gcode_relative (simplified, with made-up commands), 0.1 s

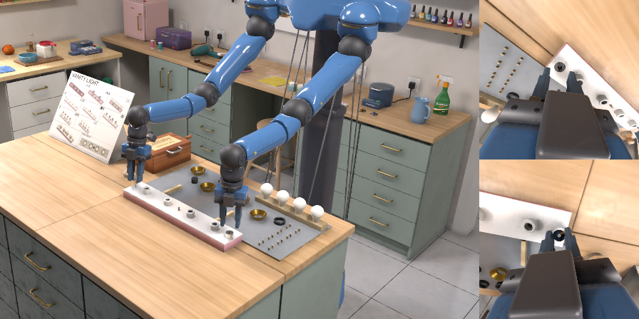R 725 -231 69, 15 6 -99, 38 -93 0, 24. L 724 222 82, 0 1 -100, 50 -87 -1, 35. Base. Camera 1858 1199 999, -69 -58 -43, -66 75 4

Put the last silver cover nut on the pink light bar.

T1 G91 G1 X0.1 Y-0.1 Z-0.6 A0.0 B0.0 C0.0 S0.0
